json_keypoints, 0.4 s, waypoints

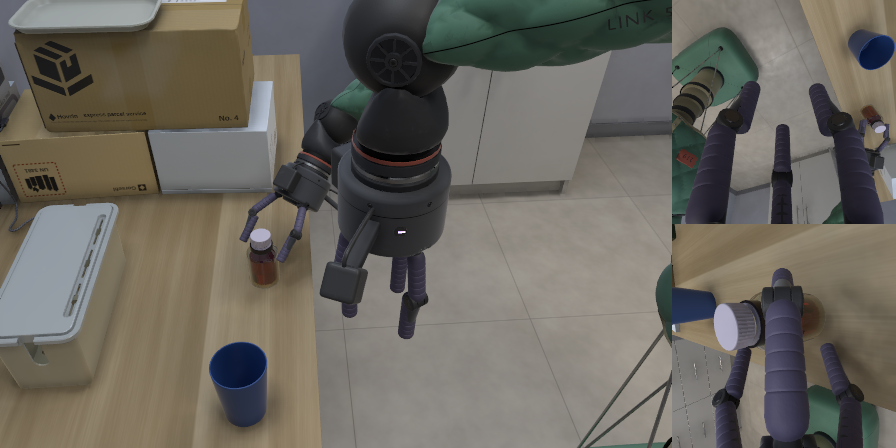R 769 -260 53, 50 58 -64, 44 -81 -39, 80. L 642 123 336, 0 0 -100, 100 -1 0, 48. Camera 710 480 733, -5 -76 -65, -100 7 0
{"right": {"points": [708.8, -329.9, 129.8, 746.9, -219.9, 72.0, 790.8, -300.8, 33.2]}, "left": {"points": [642.3, 123.0, 455.9, 676.1, 122.9, 335.9, 608.2, 123.6, 335.9]}}

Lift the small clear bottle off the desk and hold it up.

{"right": {"points": [713.5, -324.5, 124.1, 752.1, -214.7, 66.3, 795.9, -295.8, 27.8]}, "left": {"points": [642.1, 123.0, 456.0, 675.9, 122.8, 336.0, 608.0, 123.5, 336.1]}}
